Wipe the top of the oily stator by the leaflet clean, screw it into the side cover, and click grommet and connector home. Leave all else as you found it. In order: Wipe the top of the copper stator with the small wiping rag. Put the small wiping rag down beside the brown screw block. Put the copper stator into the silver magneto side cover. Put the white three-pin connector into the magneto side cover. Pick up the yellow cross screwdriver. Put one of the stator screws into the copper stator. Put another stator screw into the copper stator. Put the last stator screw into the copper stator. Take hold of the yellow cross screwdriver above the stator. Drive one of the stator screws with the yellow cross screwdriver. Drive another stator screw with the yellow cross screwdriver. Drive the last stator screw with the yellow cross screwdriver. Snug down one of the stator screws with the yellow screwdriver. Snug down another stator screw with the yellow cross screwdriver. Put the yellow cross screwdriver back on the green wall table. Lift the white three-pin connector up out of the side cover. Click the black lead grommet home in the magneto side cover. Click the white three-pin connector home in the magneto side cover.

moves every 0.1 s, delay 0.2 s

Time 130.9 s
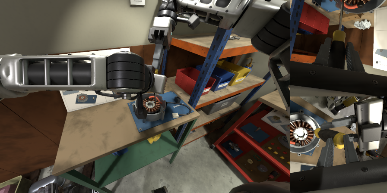C540 R507536328478584450471446421013e573506311 L507553329530560574407500537030e418523287 E486540

R499521499502501497500
hold
hold
hold
hold
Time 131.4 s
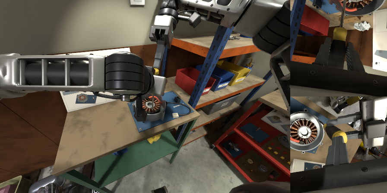C540 R508536330479586453469449420000e574506311 L507553328530561574407500538030e418523287 E486540

R499509498
R501497500
R502489501
R503485502
R503485503
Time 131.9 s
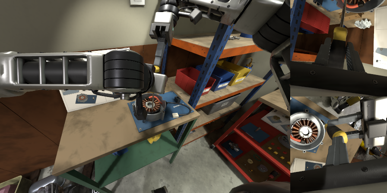C540 R509533331480586454468449420000e572504310 L507551328531558575407500538030e418522287 E486540

R502486503500501499540
R502489502500500500540
R501493501500500500540
R500496500501500500540
R500498500500500500539
